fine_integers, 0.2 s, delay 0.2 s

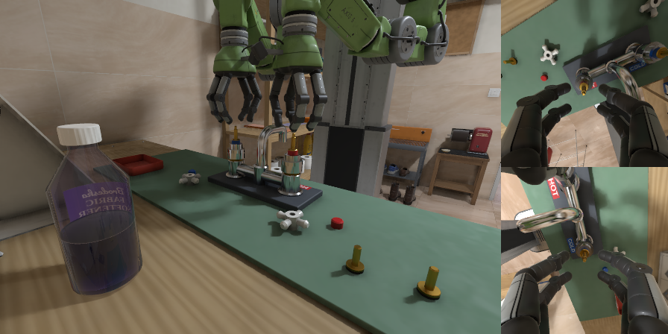R 488 -76 171, 0 0 -100, 97 -23 0, 41, tips 19 -29 146, 18 28 147, -18 29 147, -18 -28 146. L 490 84 171, 0 0 -100, -46 -89 0, 41, tips 18 28 146, 18 -28 147, -18 -29 146, -18 28 146. Base. Camera 911 328 228, -73 -62 -30, -65 76 0
48842,-7635,17120,24615,19466,-29,4094,1860,-2857,14629,1842,2837,14659,-1842,2861,14664,-1842,-2840,14638,48973,8370,17123,30524,-7393,33,4055,1832,2814,14642,1842,-2841,14670,-1842,-2853,14641,-1842,2848,14647,0,0,0

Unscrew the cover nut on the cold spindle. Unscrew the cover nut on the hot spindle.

48797,-7625,12969,24605,19483,-36,4108,1860,-2864,14627,1842,2900,14652,-1842,2867,14659,-1842,-2900,14632,48929,8432,12983,30494,-7521,9,4048,1831,2823,14640,1842,-2819,14662,-1842,-2891,14634,-1842,2886,14640,3,-11,-2
